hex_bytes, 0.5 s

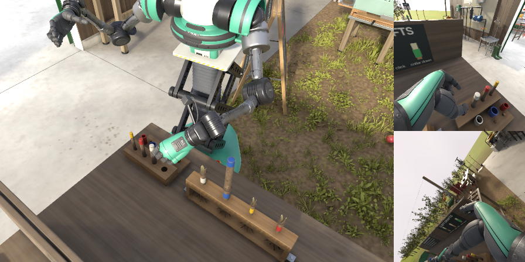R -426 528 973, 66 -4 -75, -75 10 -66, 96, tips 15 -12 123, 21 106 124, 4 106 125, -13 107 122, -28 104 102. L -113 782 654, -39 80 45, 76 0 66, 24, tips 15 -20 124, 15 -74 126, 6 -43 74, -10 -40 66, -21 -39 60. Base. Camera 953, 0 73 69, 100 0 0

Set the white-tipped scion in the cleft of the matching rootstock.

800800800800800800000800800800800800800800800800800800800800800800868799A3567A8339BCBFD800800800800800800800800800800800800800800800800800800
